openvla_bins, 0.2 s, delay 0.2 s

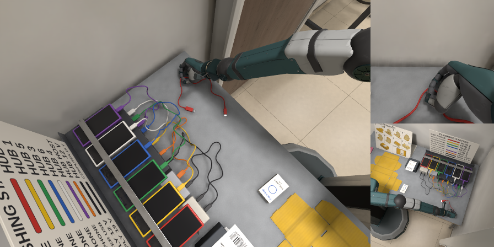R -17 -189 814, -54 44 72, -31 -90 31, 0, tips 18 36 106, 19 50 108, 7 44 66. Base. Camera 719, -5 -31 -95

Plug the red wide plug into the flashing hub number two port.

128 127 129 128 128 128 0 127 121 130 126 138 130 128 128 131 128 128 128
